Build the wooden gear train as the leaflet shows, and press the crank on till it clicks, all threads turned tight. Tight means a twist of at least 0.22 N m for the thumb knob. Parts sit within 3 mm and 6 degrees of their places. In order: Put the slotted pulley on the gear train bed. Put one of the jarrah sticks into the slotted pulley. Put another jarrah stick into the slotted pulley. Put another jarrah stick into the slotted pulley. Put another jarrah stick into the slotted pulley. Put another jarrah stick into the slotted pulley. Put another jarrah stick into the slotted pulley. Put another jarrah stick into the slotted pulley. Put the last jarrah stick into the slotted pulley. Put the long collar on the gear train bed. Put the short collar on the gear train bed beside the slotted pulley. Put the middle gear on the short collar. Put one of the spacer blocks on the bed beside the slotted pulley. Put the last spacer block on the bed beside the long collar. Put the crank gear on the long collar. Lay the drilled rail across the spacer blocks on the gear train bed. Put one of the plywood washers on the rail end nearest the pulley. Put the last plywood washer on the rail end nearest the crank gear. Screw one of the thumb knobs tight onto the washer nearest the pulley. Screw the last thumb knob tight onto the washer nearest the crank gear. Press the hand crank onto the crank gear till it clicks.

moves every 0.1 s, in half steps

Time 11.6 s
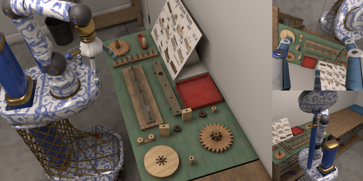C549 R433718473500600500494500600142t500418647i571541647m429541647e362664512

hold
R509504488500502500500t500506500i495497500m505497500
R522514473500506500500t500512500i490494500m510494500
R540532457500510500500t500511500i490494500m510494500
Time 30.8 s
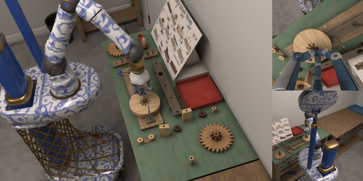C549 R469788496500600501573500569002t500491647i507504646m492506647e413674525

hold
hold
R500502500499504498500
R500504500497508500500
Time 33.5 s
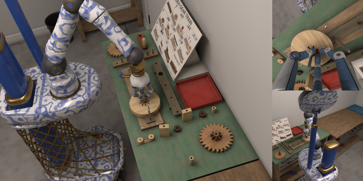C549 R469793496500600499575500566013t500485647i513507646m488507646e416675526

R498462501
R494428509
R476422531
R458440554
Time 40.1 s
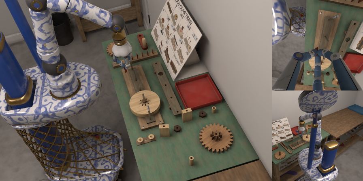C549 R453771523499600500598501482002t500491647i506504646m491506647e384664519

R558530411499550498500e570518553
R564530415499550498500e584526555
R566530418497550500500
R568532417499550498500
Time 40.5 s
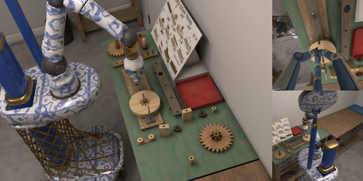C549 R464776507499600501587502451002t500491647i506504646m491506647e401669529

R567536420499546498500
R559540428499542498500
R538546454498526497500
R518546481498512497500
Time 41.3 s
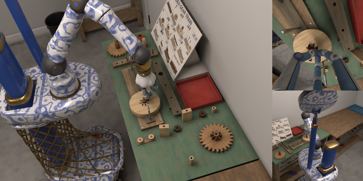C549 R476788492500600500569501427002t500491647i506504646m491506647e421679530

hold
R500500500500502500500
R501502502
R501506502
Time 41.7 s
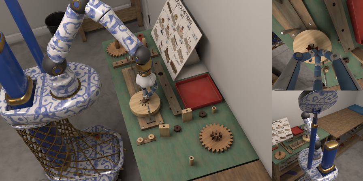C549 R476789492500600500568501427002t500491647i506504646m491506647e421680530

R500506500
R500506500
R500506500
hold
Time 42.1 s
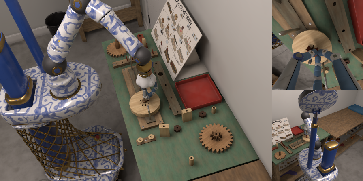C549 R476790492500600500568501427001t500491647i506504646m491506647e422680530

hold
R500502500
hold
R500500500
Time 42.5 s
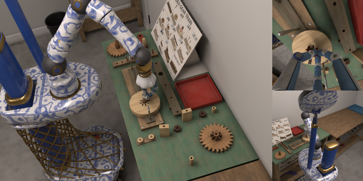C549 R476790492500600500568501427001t500491647i506504646m491506647e422680530

R500494500
R500492500
R502492499
hold
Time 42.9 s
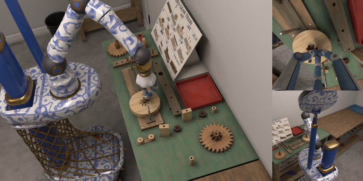C549 R476789492500600500568501427001t500491647i506504646m491506647e422680530

hold
hold
R500502500497502502500
R500504500495504506500
R500504500
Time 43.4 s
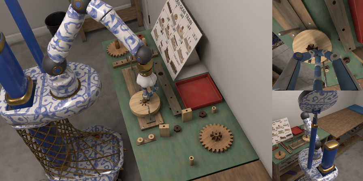C549 R476790492497600498567501426001t500491647i506504646m491506647e423681531

R500506500498500501500
R500508500
R500508500
hold
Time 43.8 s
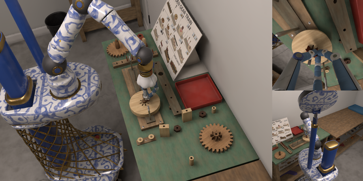C549 R476791492497600498567500426001t500491647i506504646m491506647e424682532

hold
hold
R500494500
R500490500
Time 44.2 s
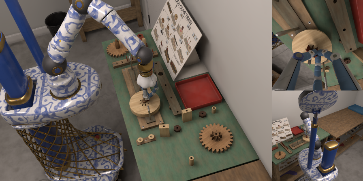C549 R476790492497600498567500426001t500491647i506503646m491506647e423681532

hold
hold
hold
R500500503
R501502504
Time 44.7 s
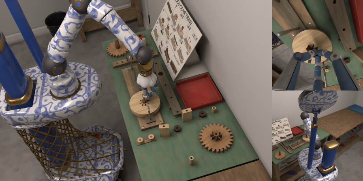C549 R476790492497600498567500426001t500491647i506503646m491506647e423681532

R501504504500498500500
R500506500
R499506498
R500506500
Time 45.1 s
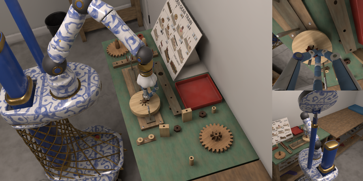C549 R476791493497600498568500426001t500491647i506503646m491506647e423681532

R500504500
hold
hold
hold
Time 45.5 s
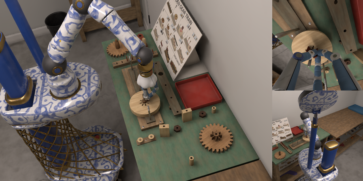C549 R476792493497600498568500426001t500491647i506503646m491506647e424682532

R500496500
R500492500
R500492500
hold
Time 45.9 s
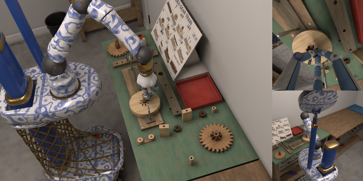C549 R476790493497600498568500426001t500491647i506503646m491506647e423681532

hold
Rm502496498
hold
R502500499500502500500
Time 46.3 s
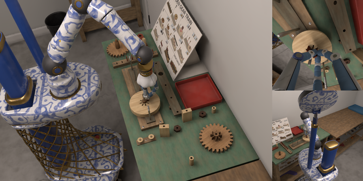C549 R476790493497600498568500426001t500491647i506503646m491505647e423681532

R502502496500504500500
R500504497
R500506500
R500506500
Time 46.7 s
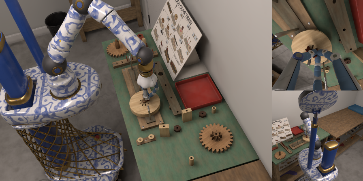C549 R477791492497600498566500425001t500491647i506503646m491505647e424682532

R500506500
R500504500
hold
hold
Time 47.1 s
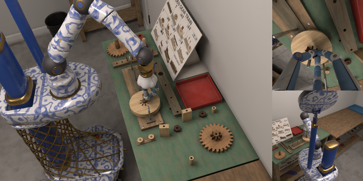C549 R477792492497600498566500425001t500491647i506503646m491505647e424682532

R500496500
R500492500
hold
R500496500
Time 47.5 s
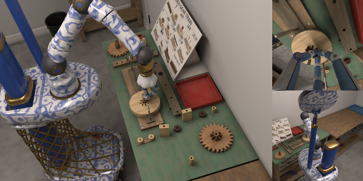C549 R477791492497600498566500425001t500491647i506503646m491505647e424682532

hold
hold
R500500500500498500500
R500500500501496502500
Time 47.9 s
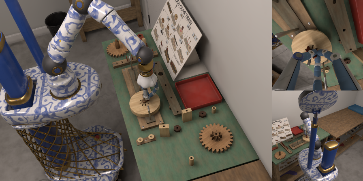C549 R477791492497600498567500426001t500491647i506503646m491505647e424682532

R500504500
R500506500
R500506500
R500506500
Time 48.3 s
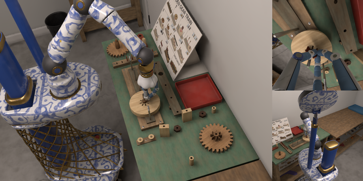C549 R477792492496600498568501426001t500491647i506503646m491505647e424682531

hold
hold
R500500500
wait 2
R500508500
R500514500m501498499
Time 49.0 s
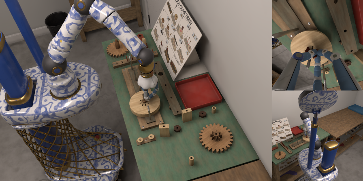C549 R477793493496600498568501426001t500491647i506503646m491505647e425683531

R500512500t500501500m500499500
Rt500499500i501500500m499500500
Rt500499500i501501500m499501500
Rt500498500i502501500m498501500
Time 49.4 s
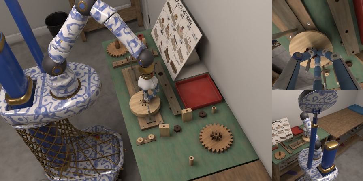C549 R477795493496600498568501426004t500489647i507504646m490506647e426683531

Rt500497500i503502500m498501500
Rt500495500i505503500m497502500
Rt500497500m498501500
Ri504502501
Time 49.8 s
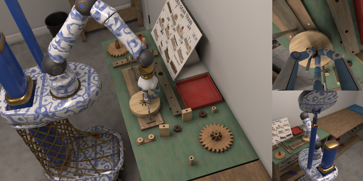C549 R477795493496600498568501426012t500485647i511506646m487507647e426683531

hold
Rt500500499
hold
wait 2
R500460500
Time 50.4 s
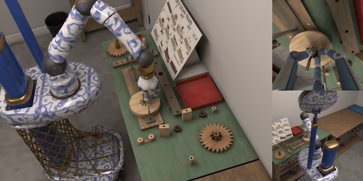C549 R477794493496600498568501426013t500485646i513507647m487507647e426683531

R498422507e459472508
R487410530500504500500
R479422556500510500500
R471448582500516500500
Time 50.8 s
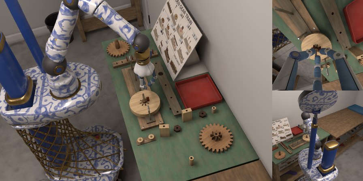C549 R474777500498600499564500423013t500485646i513507647m487507647e414676534

R465472596500518500500
R462488606500518500500
R460492607500518500500
R461492604500518500500
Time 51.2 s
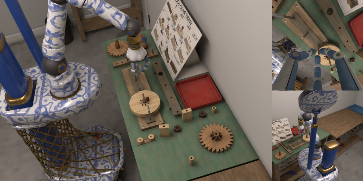C549 R466774522498600498554499416013t500485646i513507647m487507647e400671538

R461492604503518500500e451488514
R461492604503520500500
R462492606503520500500
R461494604502518499500
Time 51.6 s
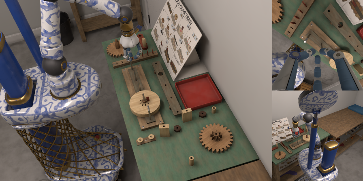C549 R458773544498600499541500409013t500485646i513507647m487507647e391668540

R461494604502518499500
R462502603503518500500
R464516602503518500500
R467542590503516500500
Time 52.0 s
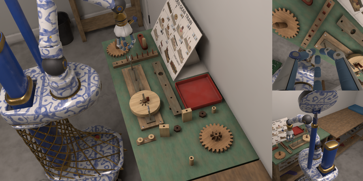C549 R451775565499600499529500404013t500485646i513507647m487507647e385669545

R471564574502514499500
R482576549502510499500e508530564
R491576524e514530555
R497568510
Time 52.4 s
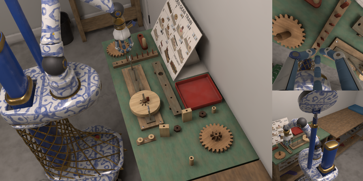C549 R447788574499600499524499403014t500485646i513507647m487507647e386675558

R500556500
R500534497
hold
R500500500
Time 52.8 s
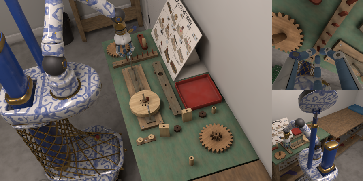C549 R447796575499600500524500403014t500485646i513507647m487507647e389678562

hold
hold
hold
R502510499
R502520499
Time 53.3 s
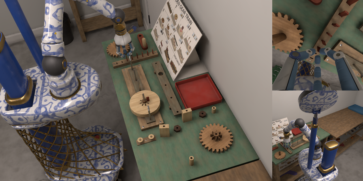C549 R447797575500600500524500403014t500485646i513507647m487507647e390678562

R500522500
R499520498
R499512498
R500504500
